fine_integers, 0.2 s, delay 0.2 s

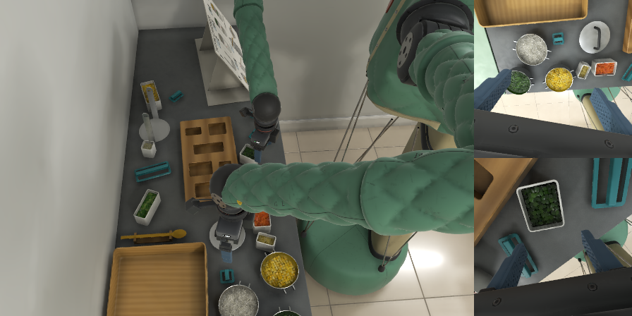R 442 164 881, 0 0 -100, -23 -97 0, 76. L 432 606 1126, 0 0 -100, 0 -100 0, 110. Base. Camera 317 1024 2017, 14 -57 -81, -97 -24 -1
44175,16374,88119,-31204,3558,4,7600,43158,60596,112646,31383,5,-31,11000,0,0,0

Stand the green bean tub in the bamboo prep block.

48461,15790,85227,-31164,3968,20,7600,43193,60564,112647,31383,7,-35,11000,2,21,3
